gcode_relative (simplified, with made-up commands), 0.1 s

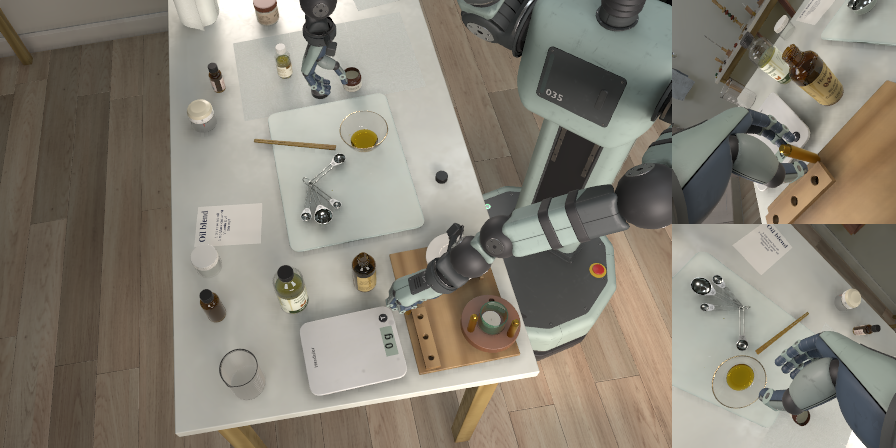R 299 -438 211, -28 49 -83, 50 -66 -56, 32, tips 13 17 104, 18 61 106, 3 61 105, -10 62 102. L 553 -60 71, 0 0 -100, -73 69 0, 26, tips 13 -20 105, 20 -59 105, 5 -58 105, -8 -34 55. Base. Camera 977 201 1196, -36 -37 -86, -63 78 -7

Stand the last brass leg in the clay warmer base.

T1 G91 G1 X0.0 Y0.0 Z0.0 A0.0 B0.0 C0.0 S32.2
T2 G91 G1 X0.0 Y0.0 Z0.0 A0.0 B0.0 C0.0 S15.4
T2 M100 (thumb) 0.0 -2.0 0.0
T2 M100 (index) 0.0 3.6 0.0
T2 M100 (middle) 0.0 1.7 0.0
